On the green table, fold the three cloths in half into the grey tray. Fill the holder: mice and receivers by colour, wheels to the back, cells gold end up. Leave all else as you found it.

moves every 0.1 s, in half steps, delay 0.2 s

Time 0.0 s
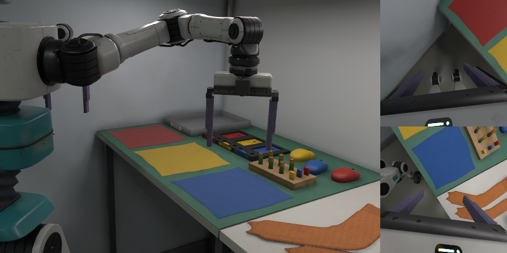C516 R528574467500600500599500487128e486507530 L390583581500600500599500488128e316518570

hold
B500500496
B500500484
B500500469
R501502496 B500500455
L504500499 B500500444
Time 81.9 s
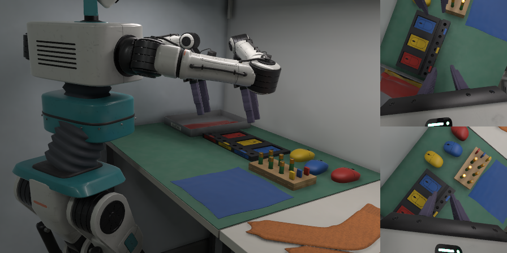C516 R555587575523597487451500413043e547538511 L512587599522597487452499412043e427533631

R502500498 B490500466
R501500496 L501498496 B487501453
B484501443
B482501435
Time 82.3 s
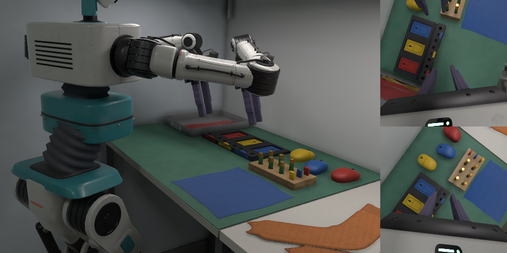C516 R556587565522597486446500416043e544538501 L514587591522597486447499415043e431533628

R500500498 L500500498 B480501430
B480501429
B480501431
B482501435
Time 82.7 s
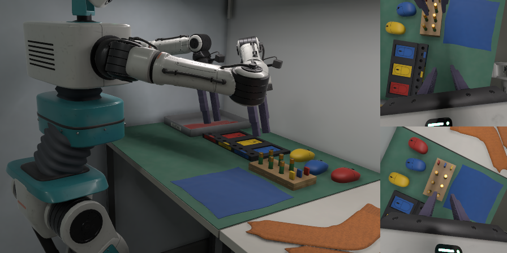C516 R554587530519597482431500428043e530538469 L518586563518597482431499427043e444533616

B484501443
B487501453
R500500502 B490501465
L501500504 B494500478
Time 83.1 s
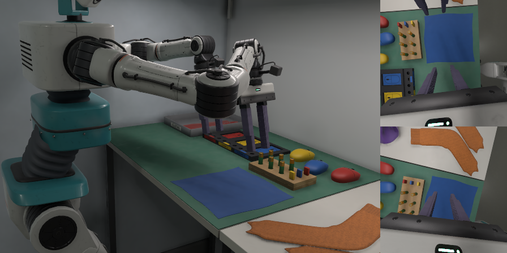C516 R545587495515597479418500443043e509538441 L516586535514597479418500442043e455533602

R501500504
hold
hold
hold
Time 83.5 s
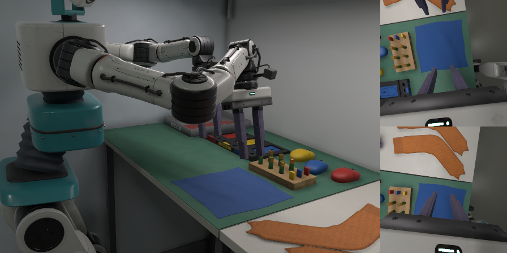C516 R539586483513597478414500449043e500538432 L514586525513597478414500449043e458533597

R500500500
hold
hold
R500502500 L500502500
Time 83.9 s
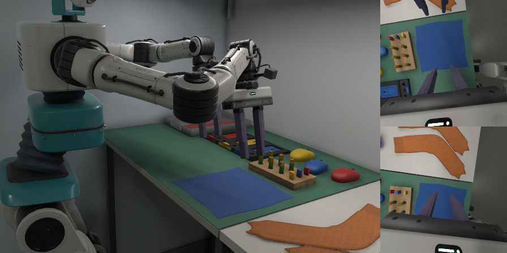C516 R540587484513597478414500449043e500538432 L515586525513597478414499448043e458533597

R500510500 L500510500
R502522498e497498494 L502522498
R501536496e494494489 L504536497
R501546496 L503548495
R503554495 L501556496
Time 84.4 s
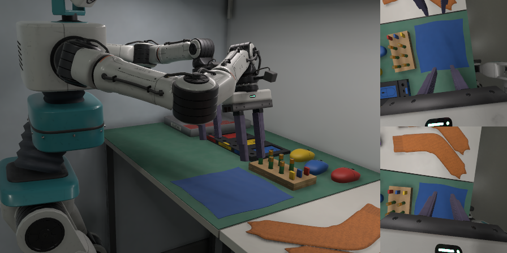C516 R540588484513597478414500449043e500538432 L515588525513597478414499448043e457535597

R503562495 L503560495
R503564495 L503564495
R503562495 L503564495
R501556496 L503556495500500498500
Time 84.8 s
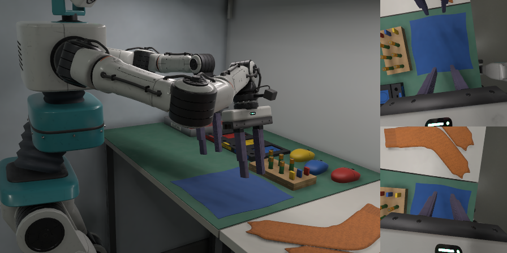C516 R540601483513597478414500449043e499540431 L515601524513597478414499449043e457541595

R502546498 L501544496
R502532498 L502534498
R500522498 L502524500
R500512498 L500512500
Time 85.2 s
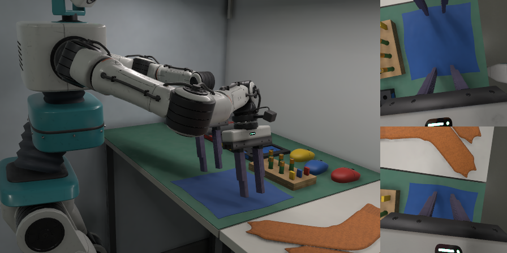C516 R541613482513597478414500449043e498544430 L516613523513597478414500449043e456547594

R500504500
hold
hold
hold
hold
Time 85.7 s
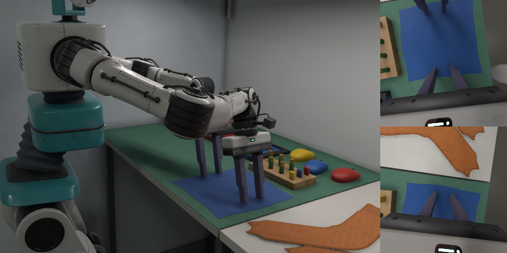C516 R541617482513597478414500449043e498545430 L516617523513597478414500449043e455549593

L502498502
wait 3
L500502498
R502504500 L500504498
R502506498 L502506500
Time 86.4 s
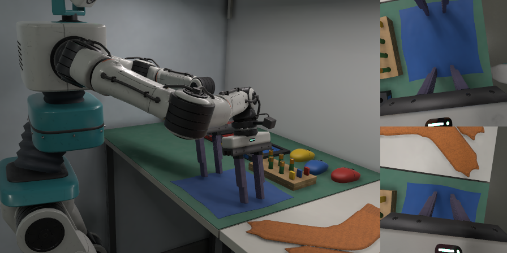C516 R541616482513597478414500449043e498545430 L516616523513597478414500449043e455549593

R500506498 L502506500
L500506498
R500502500 L500506498
hold
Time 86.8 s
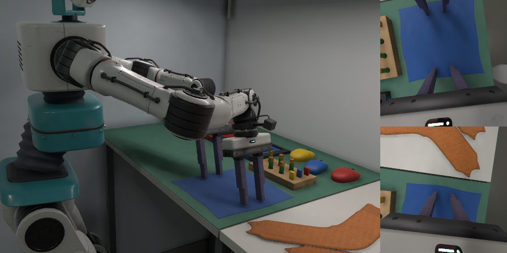C516 R541617481513597478414500449043e497546430 L517617523513597478414500449043e455549592

R500504500 L500504498
R500504500500500500492 L500504498500500500492
hold
R500506498 L500504498500500500492
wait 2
R502504500
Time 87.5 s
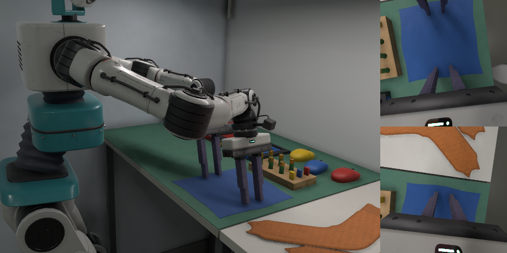C516 R541617481513597478414500449035e497546430 L517617523514597478414500449036e455549592

R502504500500500500492 L500504498500500500491
R502506500
L500506500
hold
R500506498500500500491 L502506500500500502492
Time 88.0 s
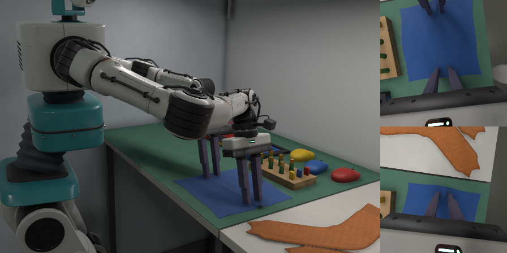C516 R541617481513597478414500449028e497546430 L516617523514597478414501449027e455549592

hold
L502506502500500500500
R502508498
R502508498500500502492 L502506502500500500492
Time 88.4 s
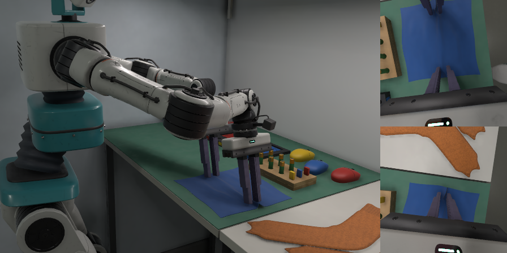C516 R541617481514597478414500449019e497546430 L516617523513597478414500449019e456549592

hold
R500506498
hold
R500506498498500500494 L498508502500500500494
R500506498498500500494 L498508502500500500494
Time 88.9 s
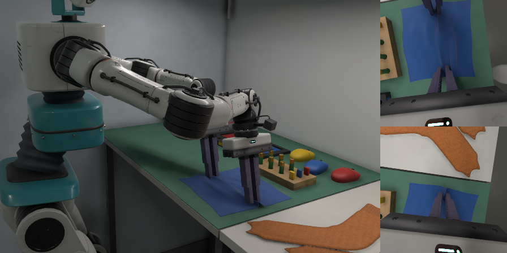C516 R541617481513597478414500449012e497546430 L517617523514597478414500449012e455549592

R502508498 L499508504
R502508498500500500500
hold
R500506498
